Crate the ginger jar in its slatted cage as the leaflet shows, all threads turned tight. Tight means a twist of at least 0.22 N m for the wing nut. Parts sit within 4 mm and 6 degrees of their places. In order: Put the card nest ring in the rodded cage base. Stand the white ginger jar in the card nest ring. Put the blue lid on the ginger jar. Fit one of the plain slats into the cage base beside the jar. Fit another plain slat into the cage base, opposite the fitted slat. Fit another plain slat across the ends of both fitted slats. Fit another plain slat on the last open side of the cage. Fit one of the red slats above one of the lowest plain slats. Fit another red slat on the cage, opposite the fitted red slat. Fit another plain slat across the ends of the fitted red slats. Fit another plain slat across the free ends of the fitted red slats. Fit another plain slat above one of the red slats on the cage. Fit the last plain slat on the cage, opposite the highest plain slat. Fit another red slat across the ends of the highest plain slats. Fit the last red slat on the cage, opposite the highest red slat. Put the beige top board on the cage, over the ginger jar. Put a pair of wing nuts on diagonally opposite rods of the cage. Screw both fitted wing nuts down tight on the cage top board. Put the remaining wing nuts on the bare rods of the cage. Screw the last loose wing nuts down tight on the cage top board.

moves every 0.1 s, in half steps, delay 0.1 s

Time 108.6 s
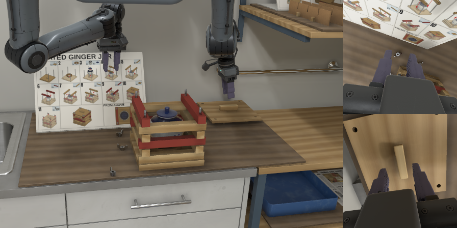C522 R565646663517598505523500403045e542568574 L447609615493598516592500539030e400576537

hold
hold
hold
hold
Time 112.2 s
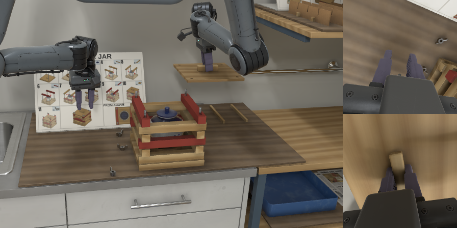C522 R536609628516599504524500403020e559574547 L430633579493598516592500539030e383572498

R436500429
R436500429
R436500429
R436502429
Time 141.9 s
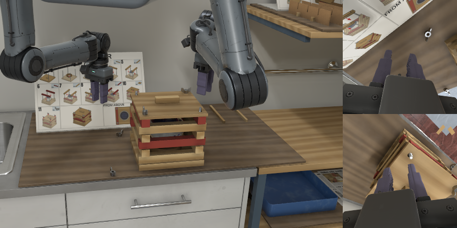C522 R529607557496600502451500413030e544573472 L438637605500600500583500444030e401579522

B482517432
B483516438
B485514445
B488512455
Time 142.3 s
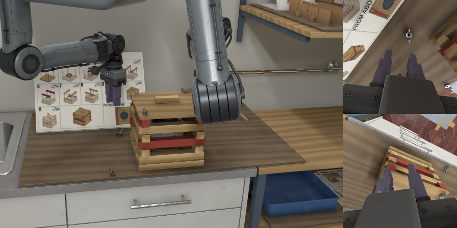C522 R530607533496600503432500426030e526573450 L452637601500600500567500426030e398579528

B491509465
B494506476
B497502488
hold
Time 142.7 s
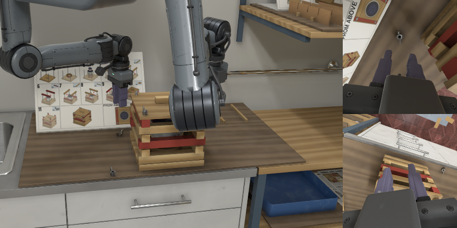C522 R528607524497600503425500433030e515573439 L458637598500600500560500420030e396579532

hold
hold
hold
hold
R480514497 L500522500500490500500
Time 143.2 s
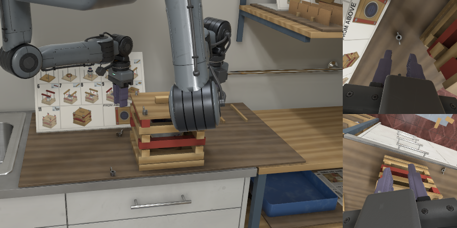C522 R529607524497600503425500433030e515573439 L458637598500600500560500420030e396579532

R456530494500498500500 L498546500500478500500
R431546492500496498500 L496566500500470500500
R417554490500496498500 L496574502500466500500
R409560489498496500500 L498564500500470500500
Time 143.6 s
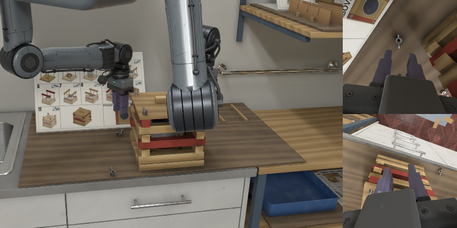C522 R520613523498600503427500432030e513572435 L458646598500600500571500429030e398579532

R403562489500494500500 L500546498500478500500
R403564489500494498500 L500522500502488500500
R403564489 L498506500
R405562491500496500500
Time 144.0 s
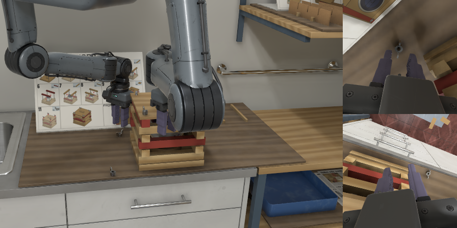C522 R498627520499600501429500429030e515571433 L458656598500600500582500443030e401579532

R403562491500494500500
R406564495500494500500
R408564505500496500500
R415562527500496500500
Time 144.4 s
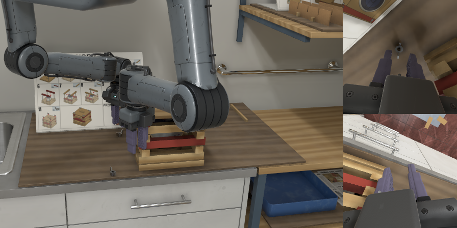C522 R478642518500600501432500427030e516573440 L457656598500600500582501443030e400579532

R430558546500496500500
R450544547498496500500
R470530536
R487514517
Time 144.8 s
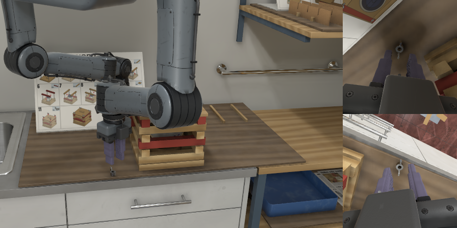C522 R462655526500600500434500425030e503577452 L457656598500600501582501443030e400579532

R496504504
R500500500
hold
hold
hold
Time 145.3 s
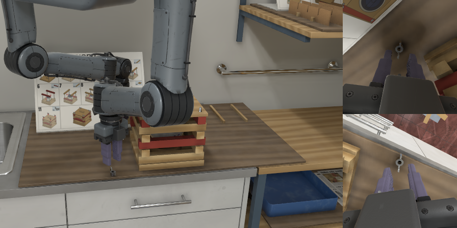C522 R460656528500600500434500425030e500578454 L457656598500600500582500443030e400579532

hold
L500500502
hold
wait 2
L500500500498494500500
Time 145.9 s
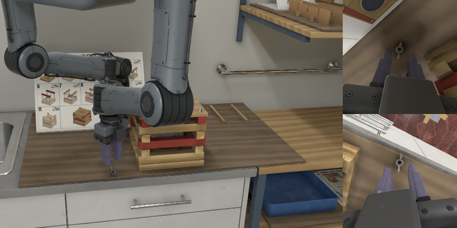C522 R460656528500600500434500425030e500578454 L457656598500600500582500443030e401579532

L498500500498490500500
hold
hold
hold
hold
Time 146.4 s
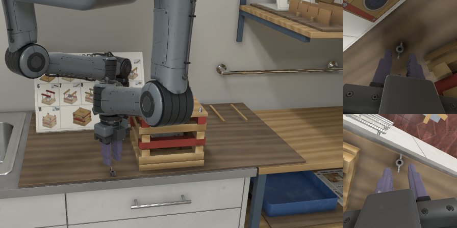C522 R460656528500600500434500425030e500578454 L457656598500600500584500446030e401579532

R500500502 L500500502
R502500504 L502500504 B498500499
R504500506500498500500 L502500506 B496501498
R506500506 L502500506500498500500 B495502497
R506500508 L503500510 B494502496
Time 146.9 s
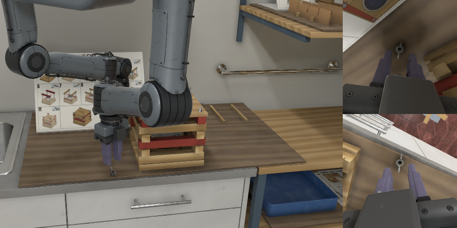C522 R460656528500600500435500424030e500578453 L457657598500600499584500446030e401579532

R509500512500498500500 L507500512 B493502496
R511500511 L507500510500498500500 B492502495
R511500515500498500500 L505500514 B491502494
R513500517500496500500 L505500516500496500500 B490503494
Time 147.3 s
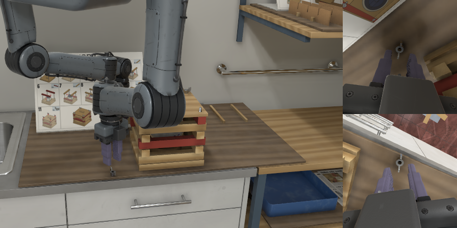C522 R460656528500600500434500424030e496578451 L457657599500600500584500446030e401579532

R515500517 L507500518 B489504493
R514500519502498500500 L508500519500498500500 B488504493
R514500521502496500500 L508500519500496500500 B487503492
R518500520500496500500 L508500519 B486504492
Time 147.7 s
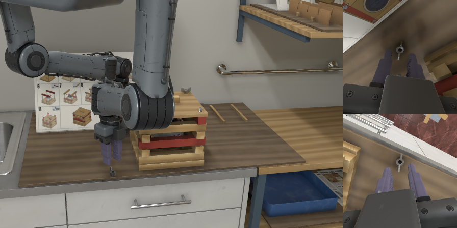C522 R460656529500600500435500424030e491578449 L457657599500600500584500446030e401578533

R520500522 L510500521500496500500 B485504491
R517500524500496500500 L508498523 B485504491
R519500522 L511500523500496498500 B485504491
R519500524500496500500 L509500523 B485505491
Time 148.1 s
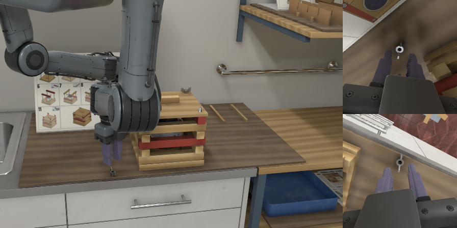C522 R460656528500600500435500424030e484578446 L457656599500600499584500446030e400578533

R517500524 L509500523500496500500 B484505490
R519500524500496500500 L509498525 B484505490
R519500524500496500500 L511500523500496500500 B484504490
R520500525500496500500 L509500523502496500500 B485504491
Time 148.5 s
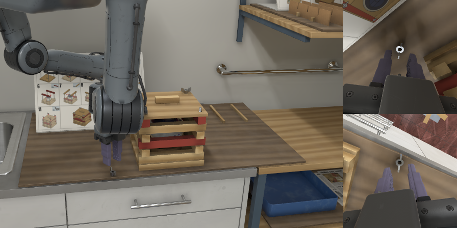C522 R460657528500600500435500424030e476579444 L457656599500600499584500446030e400577534

R520500523500496500500 L510500523502496500500 B485504491
R518500521 L508500523500496500500 B485505491
R516498522500498500500 L510498521 B486504491
R516498522500496500500 L509498519500498500500 B487504492
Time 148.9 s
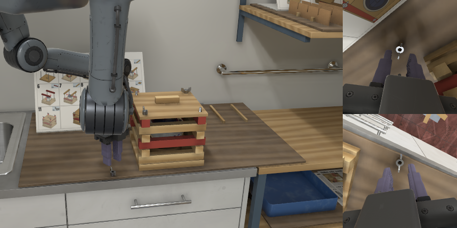C522 R460657528500600500434500425030e469579442 L457657599500600500584500446030e399575534

R518500519500496500500 L510500519500496500500 B487504492
R514500518 L506500519500496500500 B488504493
R512500518500498500500 L505500517 B489503493
R513500516500496500500 L509498516500498500500 B490502494
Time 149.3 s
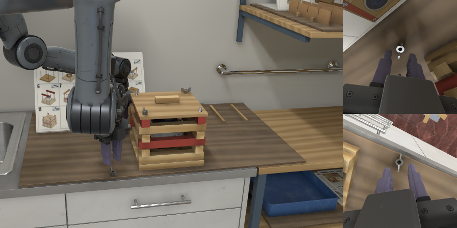C522 R460656528500600500434500425030e464579442 L457657599500600500584500446030e399574535

R513500514 L507500513 B491502495
R509500512 L504500511500498500500 B492502495
R506500511502498500500 L502500510 B493502496
R508500507 L504500507500498500500 B494502497
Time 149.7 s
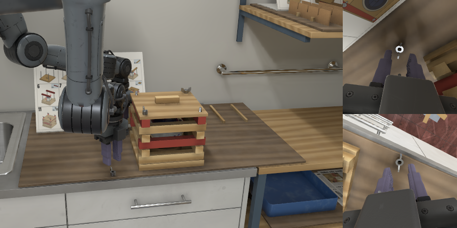C522 R460656528500600500434500424030e460578442 L457656599500600500584500446030e399572536

R507500505 L503500505 B496502497
R503500505 L503498505 B497501498
R503500503
R500500500 L500502500
